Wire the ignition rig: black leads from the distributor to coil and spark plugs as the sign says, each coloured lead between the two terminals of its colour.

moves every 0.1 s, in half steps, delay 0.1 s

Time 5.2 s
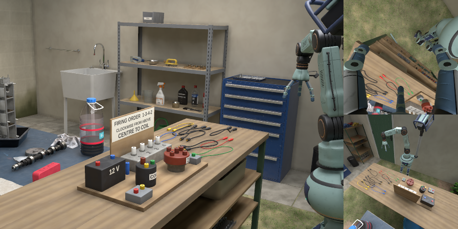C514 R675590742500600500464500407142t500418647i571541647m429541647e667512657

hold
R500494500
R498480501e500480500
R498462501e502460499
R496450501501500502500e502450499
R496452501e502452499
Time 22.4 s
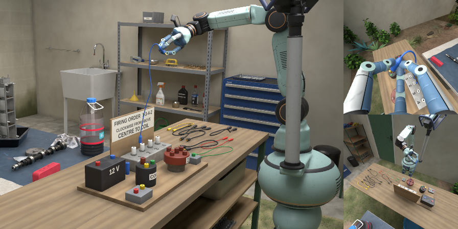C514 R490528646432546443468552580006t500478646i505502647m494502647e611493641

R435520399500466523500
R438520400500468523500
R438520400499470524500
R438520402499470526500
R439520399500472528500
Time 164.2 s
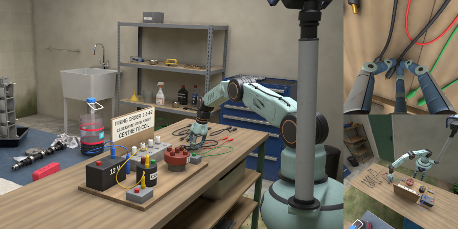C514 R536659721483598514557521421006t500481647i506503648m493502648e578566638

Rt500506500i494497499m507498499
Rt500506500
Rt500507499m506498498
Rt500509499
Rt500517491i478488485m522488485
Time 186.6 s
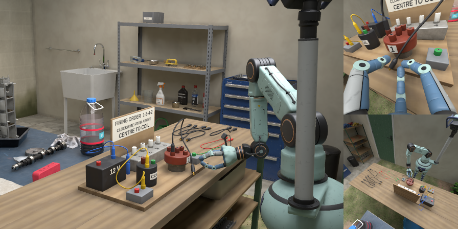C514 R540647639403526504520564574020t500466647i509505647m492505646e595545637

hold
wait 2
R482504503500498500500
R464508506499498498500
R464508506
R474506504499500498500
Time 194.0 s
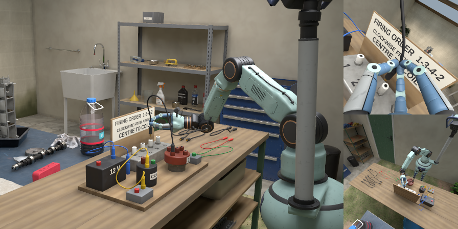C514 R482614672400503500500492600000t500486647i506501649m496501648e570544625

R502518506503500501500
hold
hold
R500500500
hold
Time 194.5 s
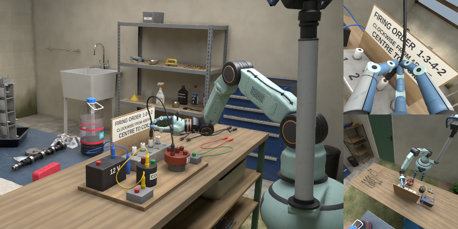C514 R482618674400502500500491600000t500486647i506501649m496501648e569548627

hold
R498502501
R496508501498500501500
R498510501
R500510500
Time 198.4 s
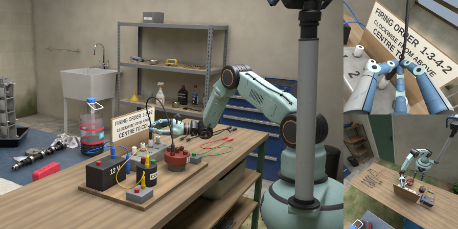C514 R481621674400501499499490600000t500486647i506502649m496501648e568551629

hold
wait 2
R498508501
R498512501
R498516501
R500520500
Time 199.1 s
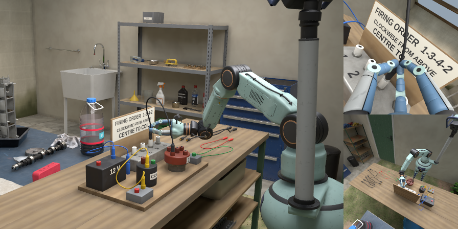C514 R481622674400501499499490600000t500486647i506502649m496501648e568552629

R500522500
R500524500
R500526500
R500526500
R499528498m542477450
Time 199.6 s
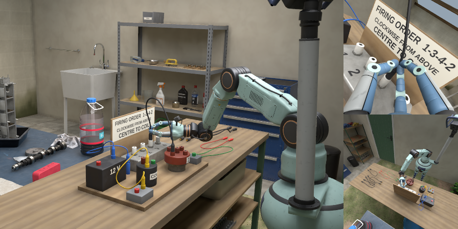C514 R481624674400500499499490599000t500486647i506502649m497501648e568554629

R497532499
R497536499
R497542499
R495504504499500498500
R496502501499500496500
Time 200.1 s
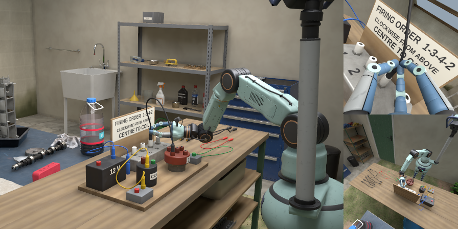C514 R482624674400498499499489599000t500486647i506502649m497501647e568556630

hold
hold
hold
hold
hold
R499512498500502494500t500505494i480490484m516492486
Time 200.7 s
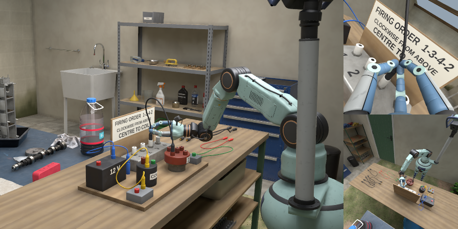C514 R481623674400499499499490599000t500486647i506501649m497501647e568554629

Rt500482499i504504499m494504499
Rt500481500
Ri500504499
Rm495502501
Rm495502502
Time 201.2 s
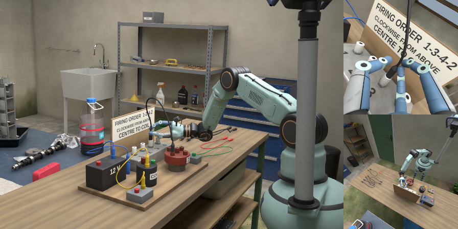C514 R481624674400502500500490600018t500468647i509505648m493505646e568554629

Ri500500499m494501502
Rm495500502
Rm498498502
Rm501497500
Rm504496498
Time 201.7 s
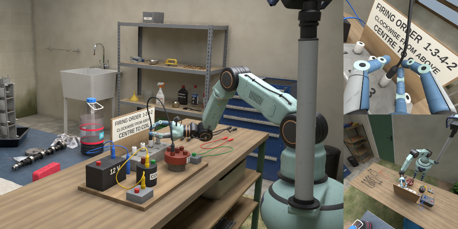C514 R481624674400502500500490600022t500466647i508505646m488506648e568554629

Rm507495496
Rm508494495
Rm508495494
R520494503
R550486508m502498498
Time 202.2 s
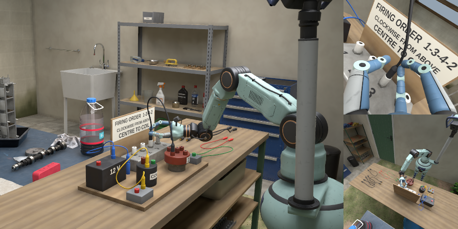C514 R481624674400502500500490600018t500466647i509505646m495503645e568554629

R564486510m497501502
R554492507i499500500m496503503
R533498502m496503503
R511500500
R502500499
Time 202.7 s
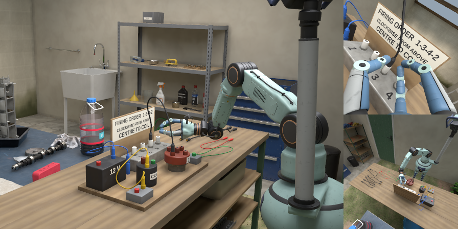C514 R494622676400502500500490600019t500466647i509505647m493503646e575549631

hold
hold
B501498500
B502494500
B504488501
B507482501
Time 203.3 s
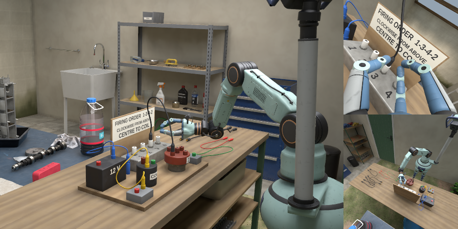C514 R494622677400502500500490600020t500466647i509505647m492504646e575549632

B509476502
B511472502
B512469502
B513466502
B514465502
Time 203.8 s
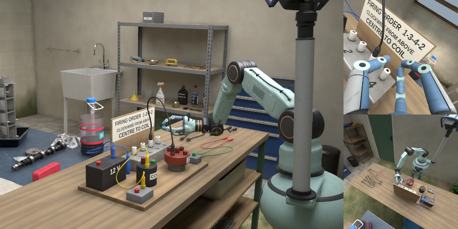C514 R496622691400502499499490600020t500466647i509505647m492504646e577549646

B513466502
Rm500501500 B513466502
B512469502
B511472502
B509475502
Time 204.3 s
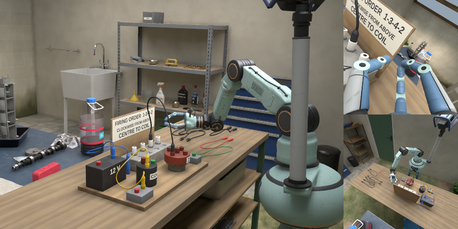C514 R499622710400502498498490600020t500466647i509505647m492505646e580549665

B507481501
B505487501
B503493501
hold
hold
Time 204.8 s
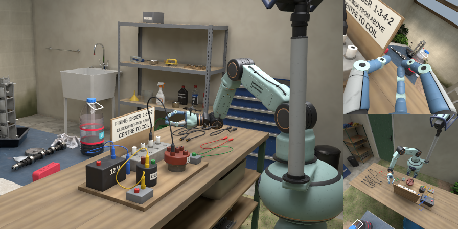C514 R499622718400502498498490599020t500466647i509505647m492505646e581549675

hold
hold
hold
R525504516501496491500
R551508532502492482500
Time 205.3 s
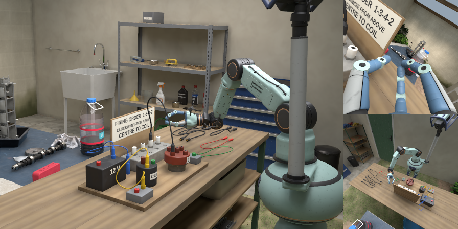C514 R500622718400503497497490599020t500466647i509505647m492505646e581549675

R574510546502488471500
R587514554503484463500
R591514557505482457500
R586514555508482454500
R583512554510480453500
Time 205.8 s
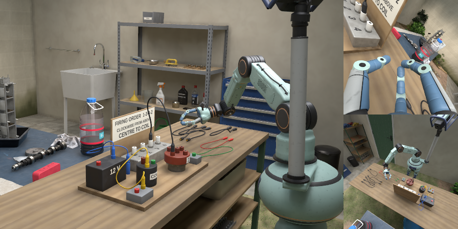C514 R522626731407534485481490598020t500466647i509505647m492505646e594546679

R580512552510480453500
R575512548512482454500
R571512545514482454500
R574512546517480455500
R574512546517480455500
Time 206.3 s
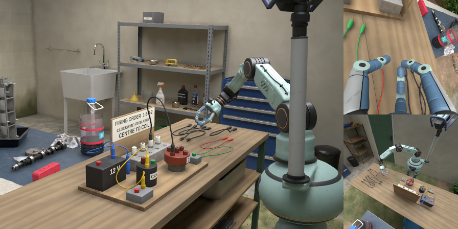C514 R545631745434572477460493591020t500466647i509505647m492505646e601548682

R570514543518480457500
R573516545522480457500
R576518546522480457500
R578518547523480459500
R582524550525480460500
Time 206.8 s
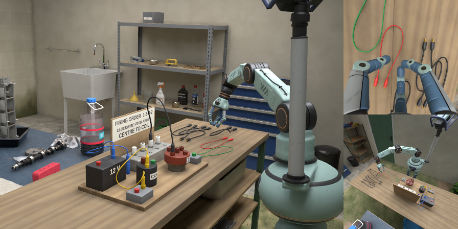C514 R567635758472595484442496581020t500466647i509505647m492505646e602554685

R582530550524480463500
R572538543522484468500
R558544533517488476500
R533548519509492486500
R514546508505496492500
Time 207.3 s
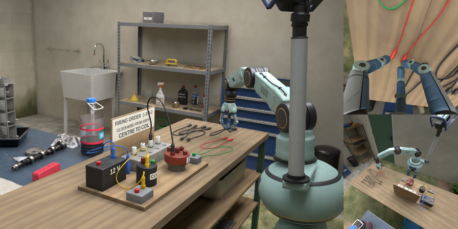C514 R588644770500600501431500572020t500466647i509505647m492505646e603559687

R500528500
hold
hold
hold
hold
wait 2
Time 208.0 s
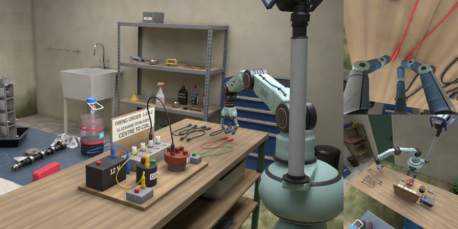C514 R588649771503600502430500571020t500466647i509505647m492505646e602562688

R503512497501498502500
R505524496
R505532496498496501500
R503538497498496501500
R503534497
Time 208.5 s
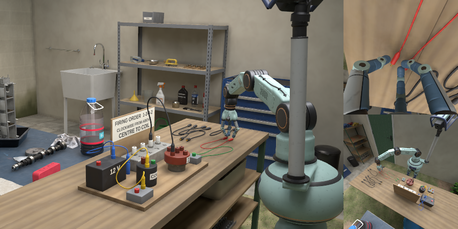C514 R589655770502600502428500570020t500466647i509505647m492505646e603563688

R501522497500498500500
R500512500
R500504500
hold
hold
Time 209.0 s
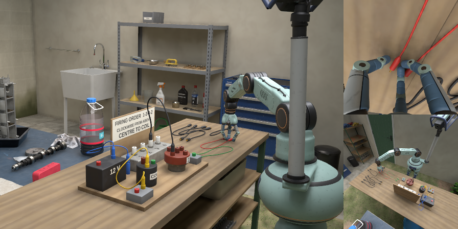C514 R589659769502600502428500569020t500466647i509505647m492505646e603566689

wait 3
R500504500t500506500i496498500m504497500
R500508500
Rt500506500i495498500m504497500
Rt500506500
R502506499498500501500t500506500i497499499m503499499
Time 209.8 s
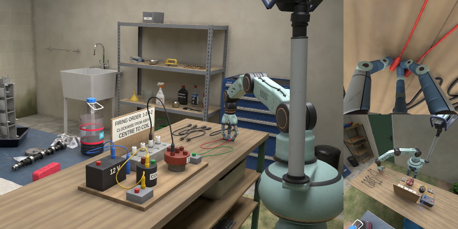C514 R589659769502600502428500569012t500472647i506503647m493503648e603566689

Rt500506500i497499499
Rt500504498i492496496m508496496
R500506500500500500500t500512494i482490488m518490488
Rt500519490i474485479m526485479
Rt500521490i472485477m528485477
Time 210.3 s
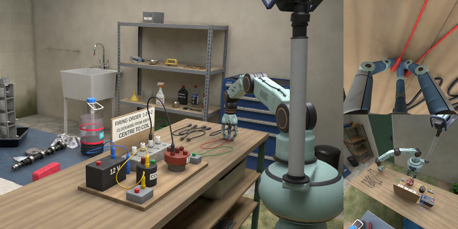C514 R589660769501600502428500569007t500477646i505502647m494502647e603566689

hold
hold
R500474500502500499500
R500442500504498500500
R499410498507494497500
R500392496509490495500
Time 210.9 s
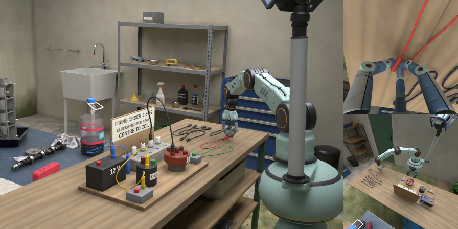C514 R589651770501600504427498568006t500478646i505502647m495502647e603561688

R499384496510488492500
R500382494512486491500
R498386490512486491500
R499386487513486490500
R499388486513484489500
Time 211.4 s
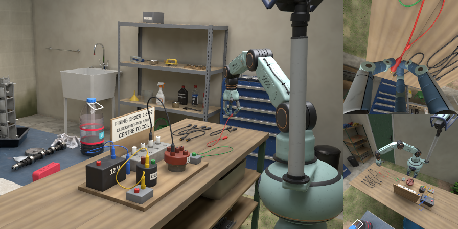C514 R589620768508598516419497558006t500478646i505502647m495502647e602538678

R498384484513484489500
R499388481513486489500
R501390480515486488500
R500388478516484487500
R500388478516484487500
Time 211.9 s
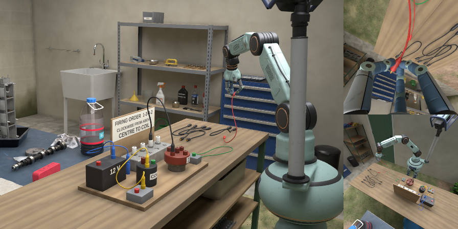C514 R589588763515594531411499545006t500478646i505502647m495502647e602519662

R500388478516484487500
R500390477516484487500
R498392473516484487500
R495392465518484486500
R492394456518482485500
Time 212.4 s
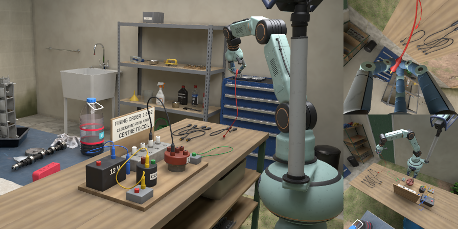C514 R589557757519585549405504531006t500478646i505502647m495502647e603506646

R485398446516480485500
R481410434513480484500
R477418423512478482500
R473428414512476482500
R472438406510474481500
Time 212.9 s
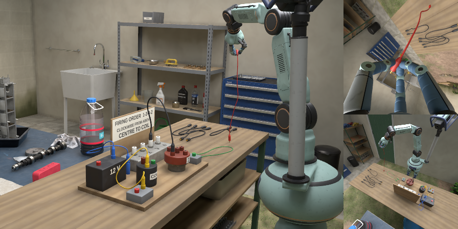C514 R584532739520574564402516513006t500478646i505502647m495502647e607495624

R471450402508472482500
R467456399508468482500
R467460397510466481500
R466462395511464483500
R467464397511464485500
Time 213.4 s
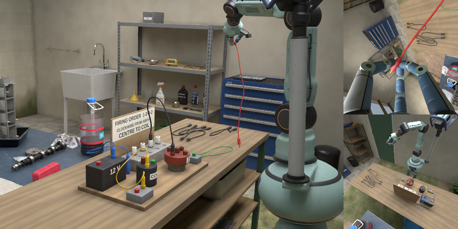C514 R575518712512563576407533487006t500478646i505502647m495502647e619491599

R467464397514462486500
R467466397516460487500
R466464395517456489500
R465466398517454489500
R464470402516454492500
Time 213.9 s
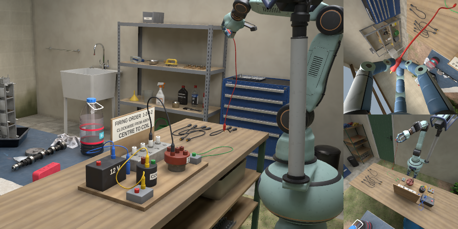C514 R565508684488550586422549461006t500478646i505502647m495502647e642493585

R461474404517452493500
R461478406517452493500
R459480406518450495500
R456484408518450495500
R453488411517452493500
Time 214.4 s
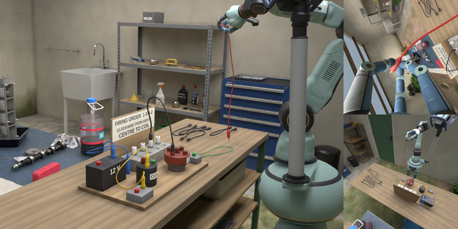C514 R554501658453537580448562441006t500478646i505502647m495502647e665500595

R450490410519452493500
R444492406521452494500
R441496403523454493500
R439500404524458491500
R436502402528462489500
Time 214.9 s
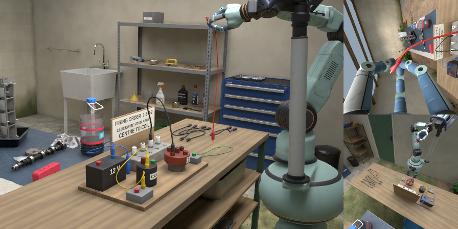C514 R539499632425527560480577440006t500478646i505502647m495502647e668503616

R436502401531466490500
R436502402531468492500
R436502402531470492500
R437502404531474492500
R435504405532478494500
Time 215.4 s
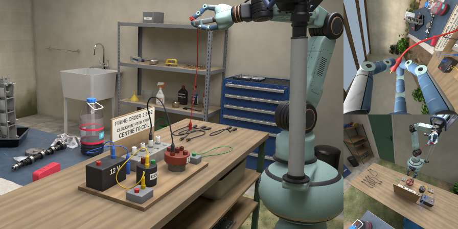C514 R521499606412520543503593462006t500478646i505502647m495502647e652498624

R434508408533482496500
R430512409535484495500
R429514412535484495500
R427518412533486498500
R427520417532488498500
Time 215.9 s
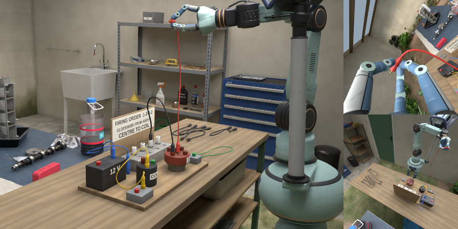C514 R502501580407513534512599495006t500478646i505502647m495502647e630492614

R421524419533490498500
R420526422532492498500
R419532424532492500500
R420534426530492501500
R419540429530492501500
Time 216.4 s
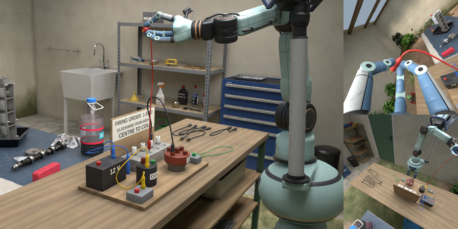C514 R480508558405506529514596526006t500478646i505502647m495502647e608492596

R422546432529494502500
R426554436528494500500
R429564439530494499500
R441576448531492497500
R450590455532492494500
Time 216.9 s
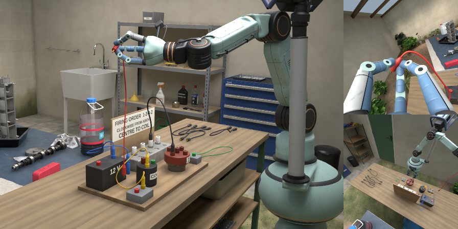C514 R459523540403499525513584552006t500478646i505502647m495502647e586501579

R462596468531492492500
R471608475535492491500
R482610486534492489500
R490614497533492485500
R493608520533496485500
